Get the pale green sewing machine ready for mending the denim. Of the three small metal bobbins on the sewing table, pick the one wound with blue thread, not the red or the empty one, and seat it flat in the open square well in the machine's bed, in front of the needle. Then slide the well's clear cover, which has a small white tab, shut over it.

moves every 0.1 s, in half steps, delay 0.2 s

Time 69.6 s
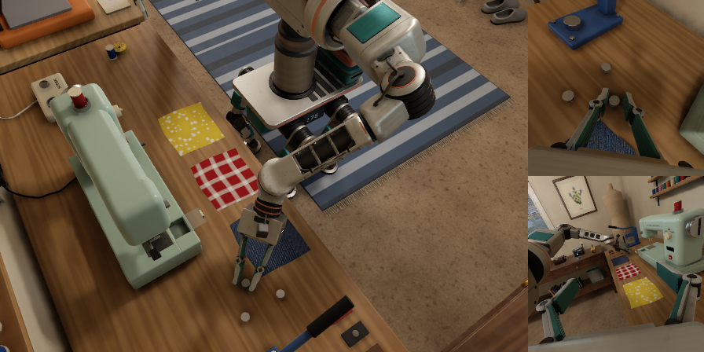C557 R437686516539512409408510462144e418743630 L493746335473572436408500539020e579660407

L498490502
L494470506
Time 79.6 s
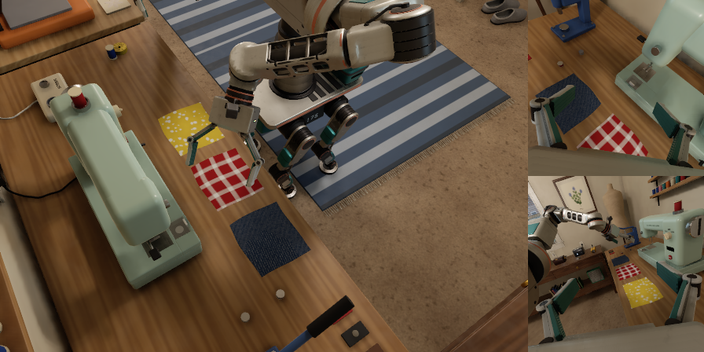C557 R437686515539512409408510462144e418743630 L477708385474572435407500537144e572631417

hold
hold
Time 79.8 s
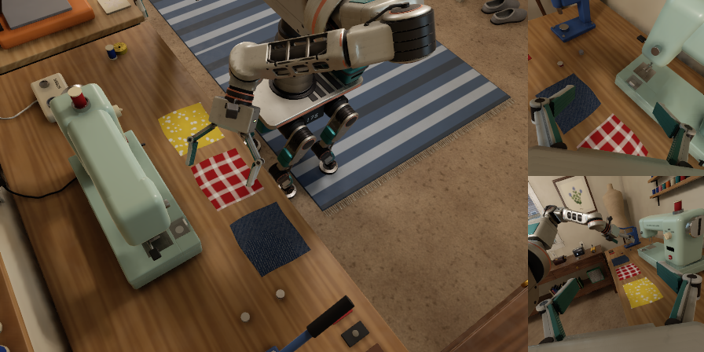C557 R437686515539512409408510462144e418743630 L477708385474571435407500537144e572631417

done
